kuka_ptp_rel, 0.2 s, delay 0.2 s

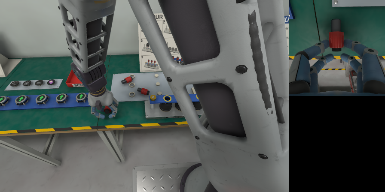R joints -45 31 120 0 28 134, 623 334 39, 0 1 -100, 0 -100 -1, 29, tips 19 -23 147, 18 22 147, -18 16 146, -18 -16 145. Torso joints 384. Base. Head -4 51. Camera 298 185 546, 63 -4 -78, -7 -100 0

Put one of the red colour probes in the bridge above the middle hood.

PTP_REL {A1 -0.01, A2 -0.02, A3 -0.09, A4 -0.01, A5 0.10, A6 0.02}
GRIP(13.7)
